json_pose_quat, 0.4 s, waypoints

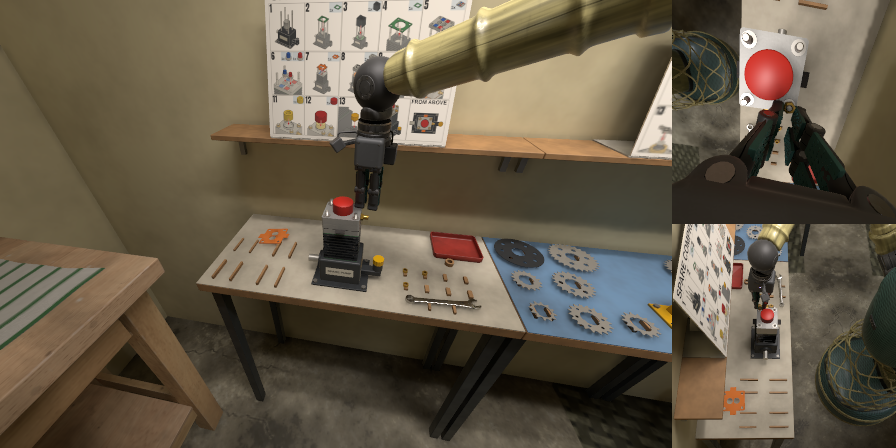R 650 -60 222, 1 1 -100, 95 -30 0, 14. Camera 138 2 508, 82 2 -57, 2 -100 0
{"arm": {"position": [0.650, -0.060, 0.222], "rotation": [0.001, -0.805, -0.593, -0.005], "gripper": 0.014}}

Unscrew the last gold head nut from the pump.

{"arm": {"position": [0.666, -0.058, 0.222], "rotation": [0.000, -0.503, -0.864, -0.006], "gripper": 0.000}}
